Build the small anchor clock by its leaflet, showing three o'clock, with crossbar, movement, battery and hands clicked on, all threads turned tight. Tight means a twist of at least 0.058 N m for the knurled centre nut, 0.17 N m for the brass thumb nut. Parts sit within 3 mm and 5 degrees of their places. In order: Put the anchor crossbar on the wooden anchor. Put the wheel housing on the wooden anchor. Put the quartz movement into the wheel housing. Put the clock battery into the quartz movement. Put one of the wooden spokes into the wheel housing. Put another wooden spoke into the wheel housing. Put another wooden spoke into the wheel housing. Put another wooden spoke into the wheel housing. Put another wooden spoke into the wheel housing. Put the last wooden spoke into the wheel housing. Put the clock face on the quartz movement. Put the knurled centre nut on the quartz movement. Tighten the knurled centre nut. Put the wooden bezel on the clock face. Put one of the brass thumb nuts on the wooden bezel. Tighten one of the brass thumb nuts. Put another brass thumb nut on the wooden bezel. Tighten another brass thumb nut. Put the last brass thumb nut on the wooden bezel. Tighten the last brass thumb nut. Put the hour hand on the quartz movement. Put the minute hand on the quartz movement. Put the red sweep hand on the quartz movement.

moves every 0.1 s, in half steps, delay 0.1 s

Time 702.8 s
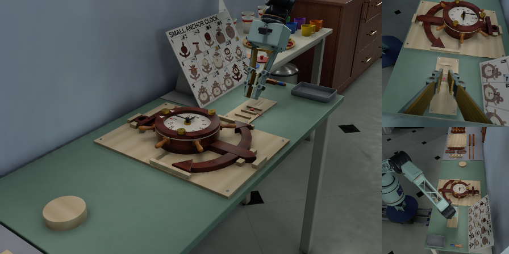C528 R554648594471588462421500562018e615509534

R500510500
R500504500
hold
hold
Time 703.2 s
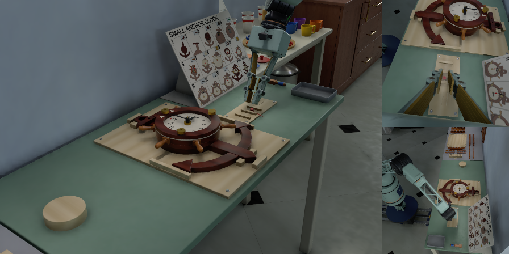C528 R554652594471588463421500562018e614510535

R500510500
R500518500
R500524500
R502520501
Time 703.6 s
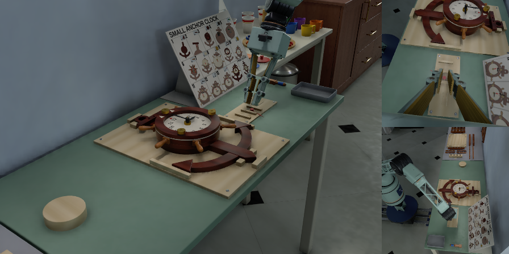C528 R554654594471588463421500561018e614511536

R502518501
R500514500
R500508500
R500502500
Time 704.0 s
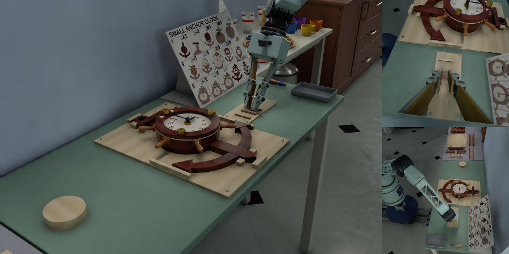C528 R555658594471588463421500561018e614514537

R500500500500500500491
R500500500500500500482
hold
hold
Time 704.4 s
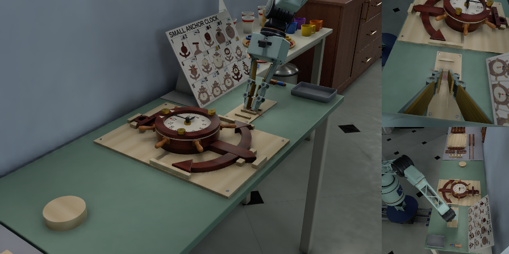C528 R555658594471588463421500561017e614514537

hold
hold
hold
hold
R500488500
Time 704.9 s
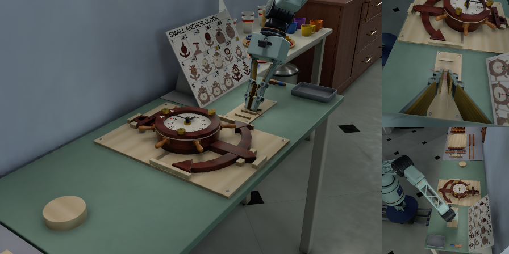C528 R555658594471588463421500561011e614514537

R501472498
R512456492504500501500
R524454481506498502500
R548472464
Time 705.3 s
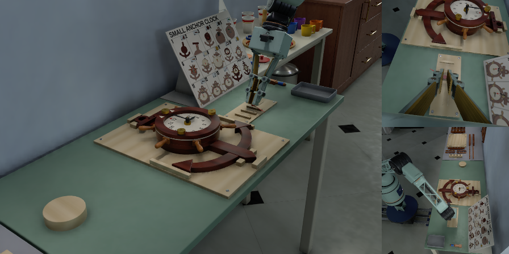C528 R556652593470589465421498561011e615509535

R568500451
R570520450494500498500
R559526456493500495500
R542528469
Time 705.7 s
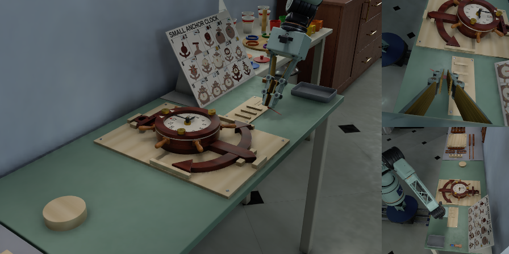C528 R570652583469589466422497562011e623498529

R525526479495498496500
R512522492
R503520497
R500516500
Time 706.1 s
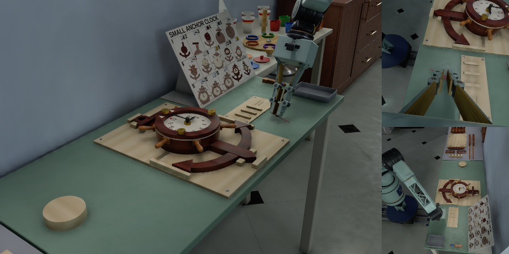C528 R574657579471588463421500561011e625499531

R500514500
R500508500
hold
hold
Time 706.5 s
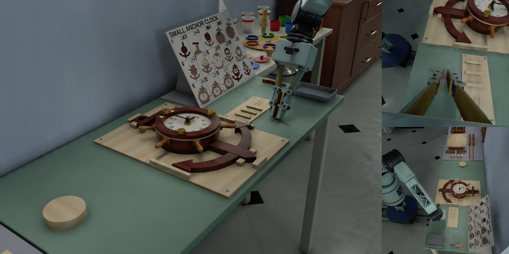C528 R574660579471588463421500561011e624501532

R500500500500500500510
hold
hold
hold
hold
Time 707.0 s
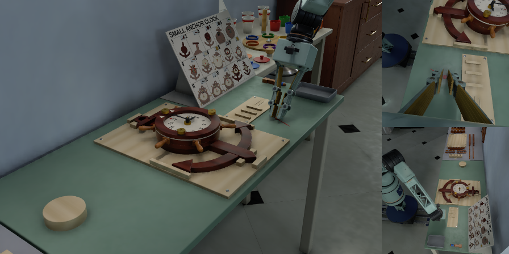C528 R574660579471588463421500561021e624501532

hold
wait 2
R500490500
R500482500504494500500
R502480501523472496500
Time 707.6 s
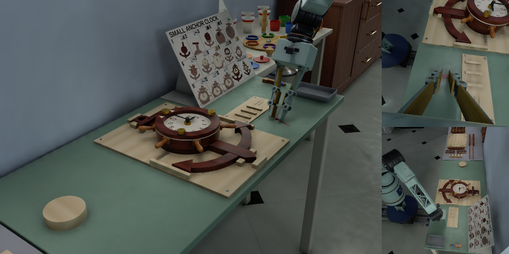C528 R574659579471588463421500561021e624500532

R502486501539448493500
R498486499544434491500
R499490502543430488500
R499490504538430489500
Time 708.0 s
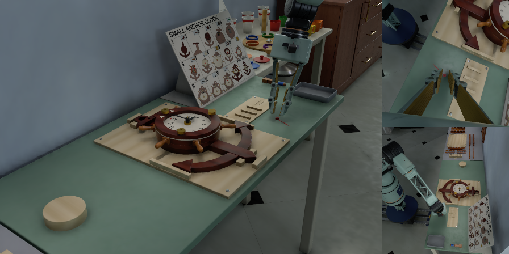C528 R575656580483596476406491532021e619491522

R499490504535430487503
R497496503526438488500
R494502504519452490500
R496506505511474493500
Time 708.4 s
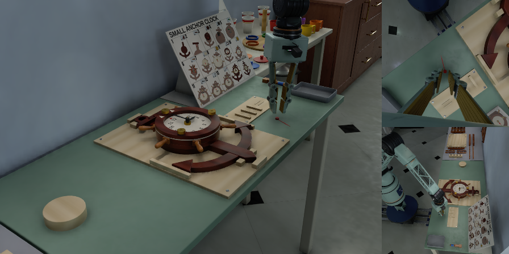C528 R574654580497600496402496480023e613483512

hold
hold
R501502498501500498500
hold
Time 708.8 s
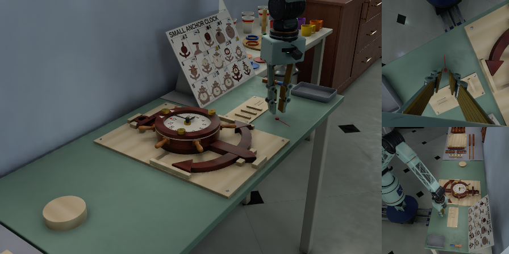C528 R574654581499600500405500469024e611482510

R500500500
hold
hold
hold
R500510500
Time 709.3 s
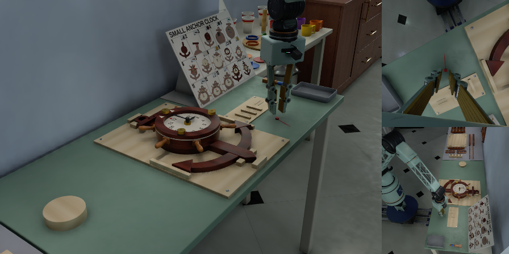C528 R574655581500600500405500469024e611482510

R500518500
R499524502500502500500
R500520500
R500516500
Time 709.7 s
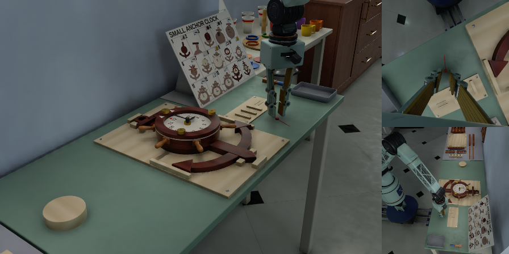C528 R574658581500600500405500469024e610484512

R500514500
hold
R500504500
hold
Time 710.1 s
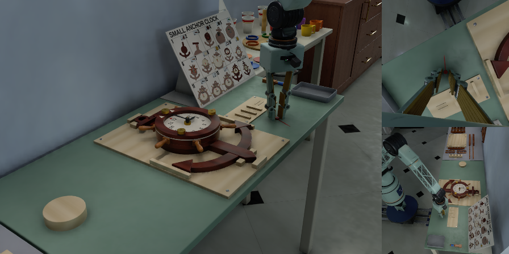C528 R574661581500600500405500469024e609486513

R500502500500500500475
hold
hold
hold
hold
